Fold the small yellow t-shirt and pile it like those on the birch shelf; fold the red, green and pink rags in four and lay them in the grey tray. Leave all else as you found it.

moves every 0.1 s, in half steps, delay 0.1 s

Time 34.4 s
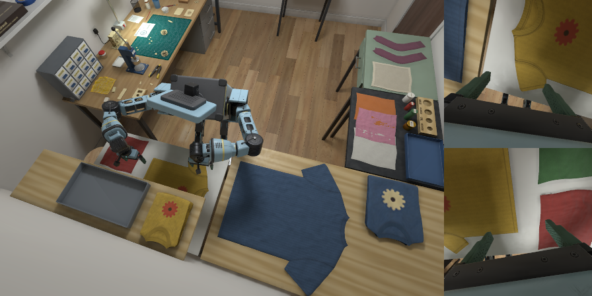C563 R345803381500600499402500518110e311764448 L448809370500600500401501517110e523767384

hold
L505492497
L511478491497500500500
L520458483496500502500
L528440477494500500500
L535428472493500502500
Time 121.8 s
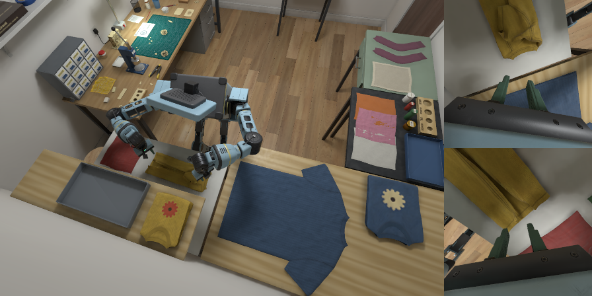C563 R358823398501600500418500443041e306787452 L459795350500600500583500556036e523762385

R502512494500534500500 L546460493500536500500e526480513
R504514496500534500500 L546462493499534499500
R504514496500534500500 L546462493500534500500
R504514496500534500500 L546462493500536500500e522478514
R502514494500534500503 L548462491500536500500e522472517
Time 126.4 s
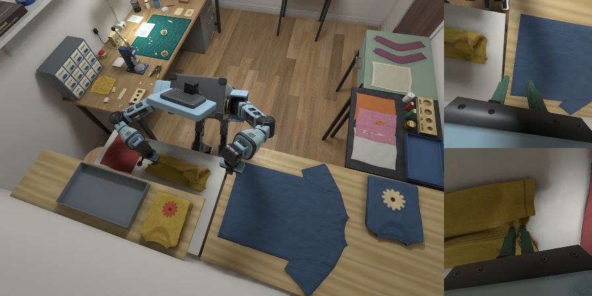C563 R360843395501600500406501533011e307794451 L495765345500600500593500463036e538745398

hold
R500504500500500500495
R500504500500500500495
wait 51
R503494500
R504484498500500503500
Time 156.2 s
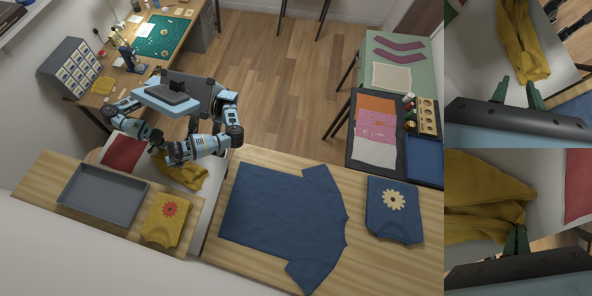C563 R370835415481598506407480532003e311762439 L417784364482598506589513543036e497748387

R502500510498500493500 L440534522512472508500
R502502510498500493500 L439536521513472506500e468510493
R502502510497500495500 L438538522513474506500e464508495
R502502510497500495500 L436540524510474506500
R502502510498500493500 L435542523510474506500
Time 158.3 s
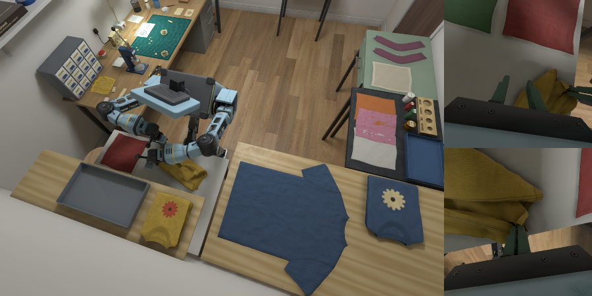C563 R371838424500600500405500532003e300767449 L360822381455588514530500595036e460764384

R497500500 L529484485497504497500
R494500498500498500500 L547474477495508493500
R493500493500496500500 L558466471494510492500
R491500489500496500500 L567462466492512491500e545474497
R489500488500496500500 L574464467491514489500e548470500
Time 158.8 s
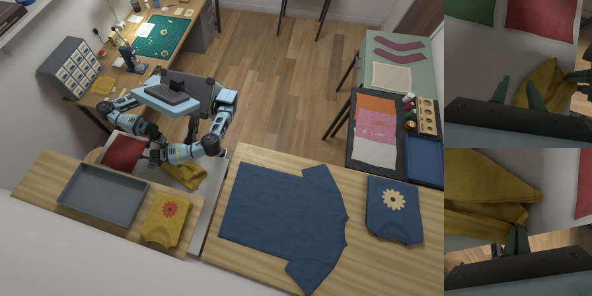C563 R370838423500600500405500531003e300767450 L371815376460591513536502593036e470760383

R489500485500496500500 L575468470491514489500e548476500
R487500481500496500500 L573472471491512489500e545480500
R486500480500496500500 L575476473491512489500e547482501
R486500480500496500500 L575482475491514489500e547486501
R486500477497494500500 L574490480492516491500e547490501
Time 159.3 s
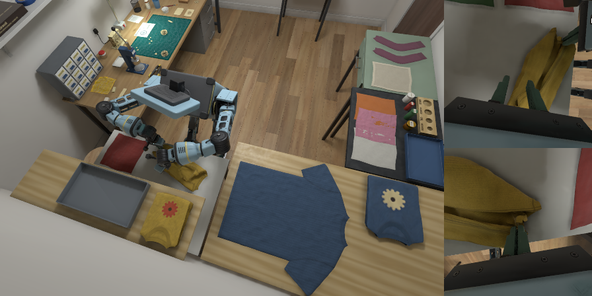C563 R367838418500600500404500527003e299768451 L392807368471595509547506588036e483755383

R483500474496490502500 L574496483494518489500e546492503
R480502469495488503500e501494501 L573500484492520488500
R478500462492488503500 L571500486492524488497
R476498455492488503500 L573502487494526489497
R476500452492488503500 L573502487494524489500e546498506
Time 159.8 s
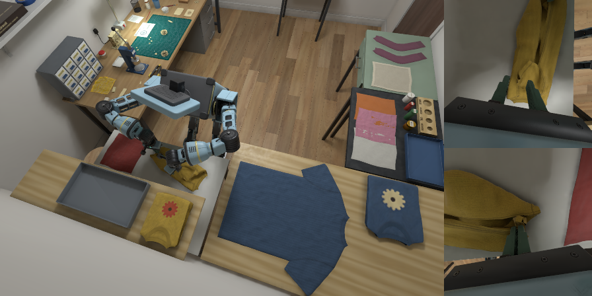C563 R362837409498600495402499518003e298768452 L412807364482598507564506577033e496754384

R476502449492486503500 L572504488494524489500e544498507
R477502448492486503500 L572502488494526489500e543498509
R477502448492488503500 L573506490492526488500
R480500447490486505500 L570506493492524488500
R484500446489484506500 L563506495494522489500
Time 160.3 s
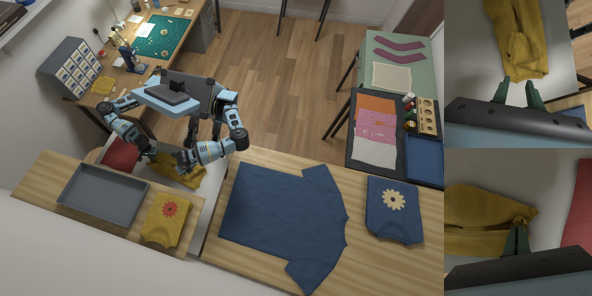C563 R355838395496599488400497506003e299769450 L431808362493600503580503559033e508754386

R485500444488484508500 L555504495494520492500
R484500443488484508500 L542504497497516495500
R483500440488484508500e513498482 L528504498498510496500e517498507
R483500440488484508500e516494482 L511502499
R483500440486484509500e515498484
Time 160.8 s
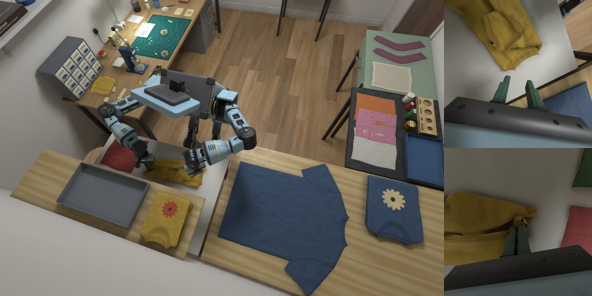C563 R352838381493597478401491492003e302770447 L443809361499600500588500547033e515755388

R486500440486484509500
R488500441488484508500
R489498443488484508500 L500498500
R487502446489486509500
R489500445489488509500
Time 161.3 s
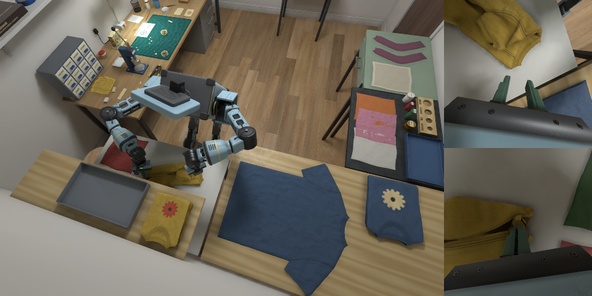C563 R348838365490593466404481479003e305771442 L443809361500600500588500547033e515756388

R491500447489488509500
R492500448489488509500e519500479
R494500449492488509500
R495500448492488509500
R495504451492488509500
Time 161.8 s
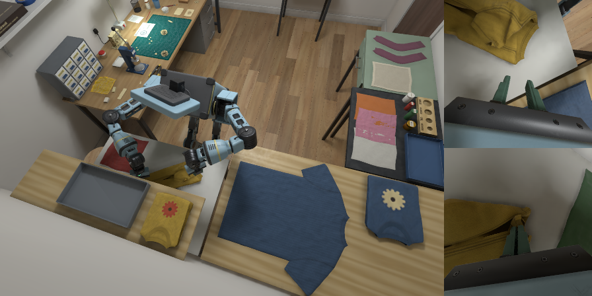C563 R346837351486589456409471470003e311772437 L443809361500600500588500547033e515755388

R497500455489490509500
R498500463491492508500
R500500473495494506500
R500500482497496503500
R501500490
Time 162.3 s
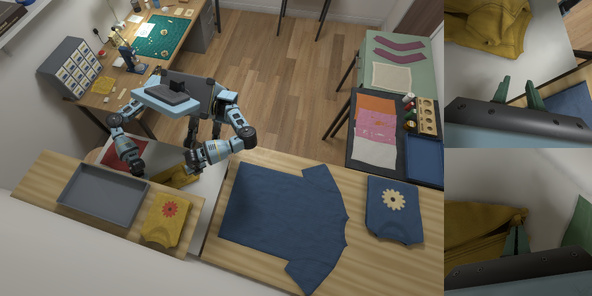C563 R345838340484585449414463465003e315775432 L443809361500600500588500547033e515755388

hold
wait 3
R497500500
hold
hold
hold
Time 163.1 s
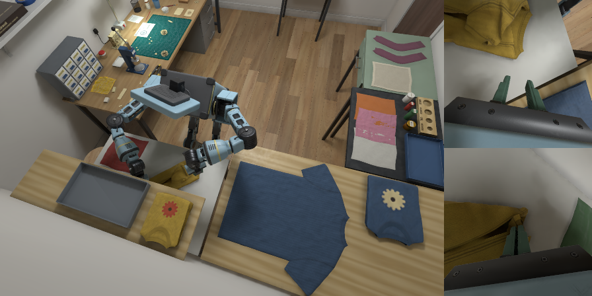C563 R345838339484584448415462464003e316775432 L443809361500600500588500547033e515755388

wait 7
R500500500499498501530
hold
R500500500500500500500
hold
hold
hold
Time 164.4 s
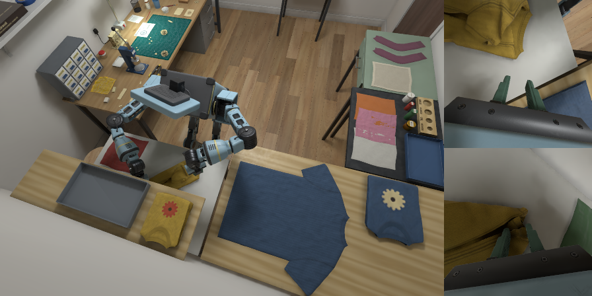C563 R345838339484584448415462464033e316775432 L443809361500600500588500547033e515755388

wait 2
R502484507 L497504500
R504468514501500499500e492474512 L497506500
R506450524504500498500 L496510502
R509442532507500498500 L495514503
R514450539510500498500 L495520503
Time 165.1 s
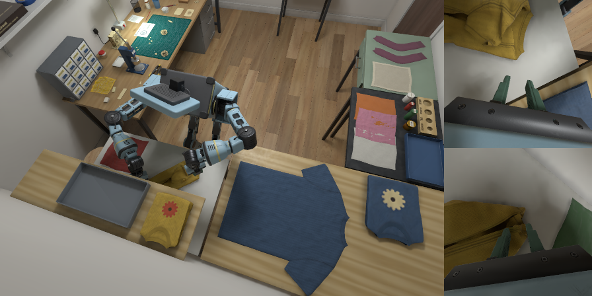C563 R346830343485585450415463463033e314771434 L442811361500600500588500547033e514755388

R518462543511500496500 L493518502
R529474549512500495500 L492518501
R539480553515500495500e501476508 L493518502
R552486556518500495500e509474502 L493518502
R562488557518500495500 L493518502
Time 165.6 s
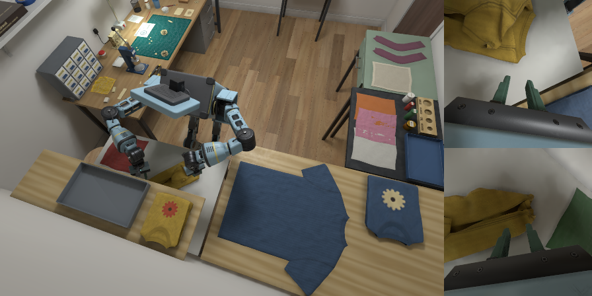C563 R354821356488591460414471459033e312764437 L440816362500600500588500547033e513757387

R567488557518500495500 L492516501
R572492558518500495500 L493520502
R576494556515500495500 L493518502
R577496555515500495500e530482484 L495518503
R576496553518500495500 L492518503
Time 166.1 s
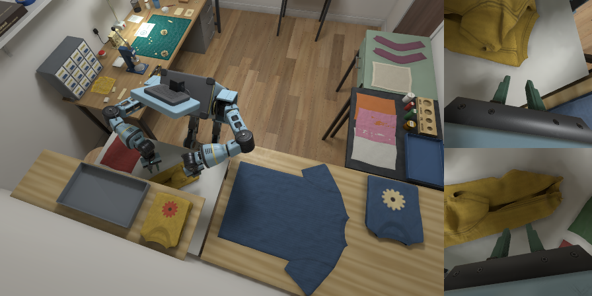C563 R375819373493597476412482455033e319759434 L438821362500600500588500547033e511760385

R571498549518500495500 L493518502
R569504545515500495500 L493518502
R566508543512500495500 L493518502
R568512541511500496500 L492518503e490502496
R570516538511500496500 L492518503e490502496
